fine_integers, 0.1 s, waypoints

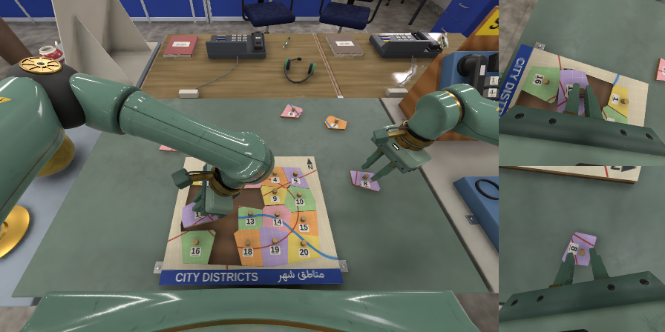R 438 -339 47, -6 17 -98, 94 35 0, 29. L 334 120 69, -4 57 -82, 100 8 0, 11. Base. Head 0 57. Camera 161 0 500, 54 0 -84, 0 -100 0
43768,-33887,4683,-17095,-24538,-1601,2876,33361,12046,6886,-17862,-19430,-5657,1093,0,0,0,-15,9950

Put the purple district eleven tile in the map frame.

43743,-33856,4669,-17143,-24534,-1503,2876,32861,12549,5226,-19902,-17756,-6263,0,-76,25,-6,-21,9882
